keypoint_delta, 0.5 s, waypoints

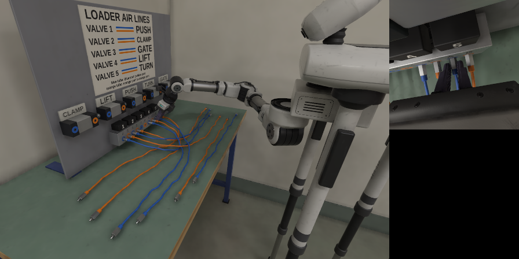R -184 433 1028, -46 87 19, 39 0 92, 14. Base. Camera 503, 1 44 90, 100 -2 0

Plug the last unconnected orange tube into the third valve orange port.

R507483493494500487506500515 B500500500
